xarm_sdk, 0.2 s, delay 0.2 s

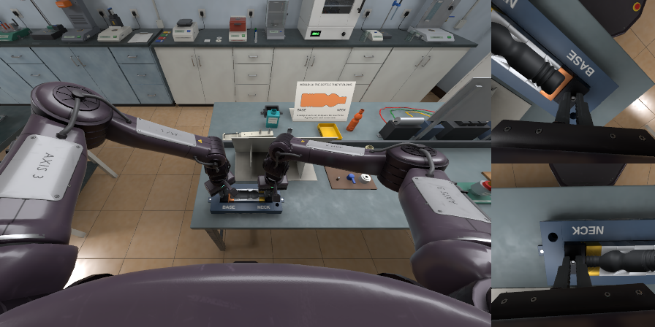R 448 -104 68, 0 0 -100, -7 100 0, 9. L 449 98 67, 0 0 -100, -59 81 0, 8. Base. Head 0 53. Camera 130 0 720, 59 0 -80, 0 -100 0
right.set_servo_cartesian([447.7, -103.7, 67.9, -180.0, 0.0, -176.0])
right.set_gripper_position(68)
left.set_servo_cartesian([448.6, 98.3, 67.4, 179.9, 0.3, -143.9])
left.set_gripper_position(64)
base.move(0.0, 0.0, 0.0)
head.move(-0.1, 53.3)

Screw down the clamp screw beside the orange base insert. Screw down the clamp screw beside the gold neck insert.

right.set_servo_cartesian([447.8, -103.7, 67.1, -180.0, -0.1, -175.9])
right.set_gripper_position(184)
left.set_servo_cartesian([448.8, 97.1, 67.6, 179.9, 0.2, -143.9])
left.set_gripper_position(180)
head.move(-0.2, 53.3)
